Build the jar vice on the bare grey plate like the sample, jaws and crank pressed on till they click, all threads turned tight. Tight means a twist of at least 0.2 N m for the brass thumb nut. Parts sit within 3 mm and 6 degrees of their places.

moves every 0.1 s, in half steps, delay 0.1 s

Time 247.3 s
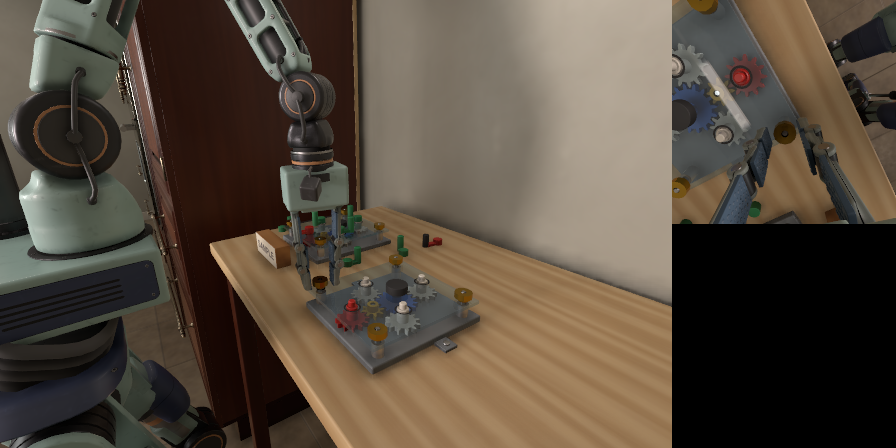C519 R492565383501600501407501462036e443422389

R500500500500386500500
R500500500500386500500
R500500500500384500500
R500500500500384500500
R500500500500386500500
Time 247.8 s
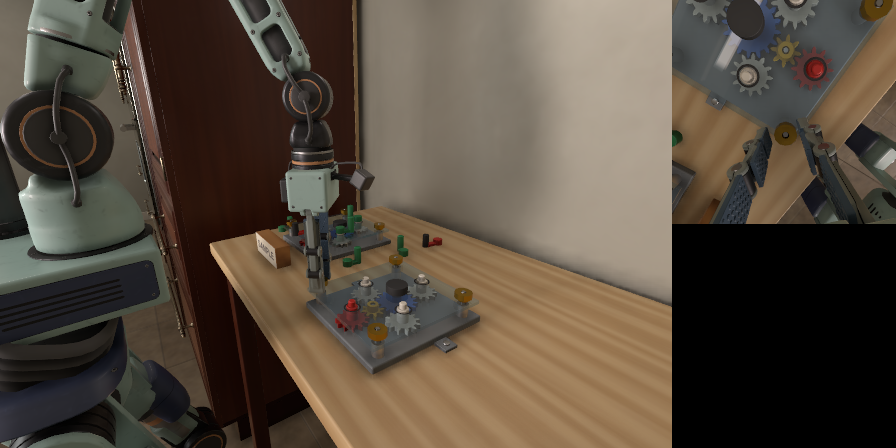C519 R492565383501600501492501400036e444421381

R500500500500384500500
R500500500500386500500
R500500500500384500500
R500500500500386500500
R500500500500386500500
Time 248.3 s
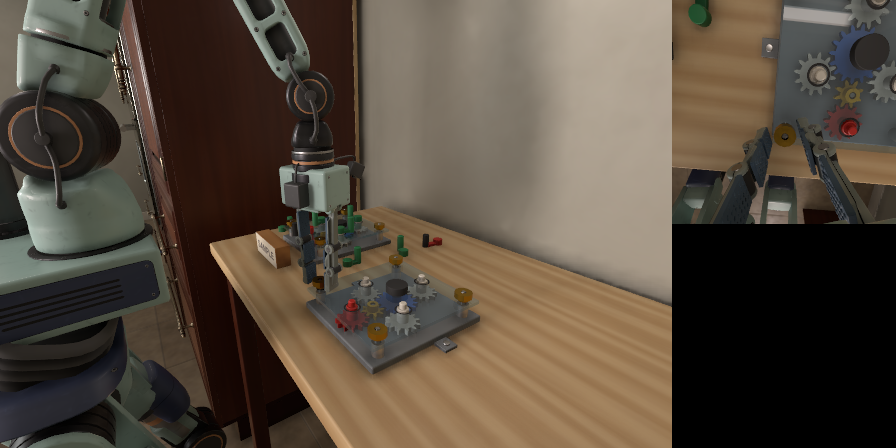C519 R492565383500600500585500447036e446421375

R500500500500384500500
R500500500500386500500e502500488
R498500500500384500500
R498500500500384500500
R500500498500386500500
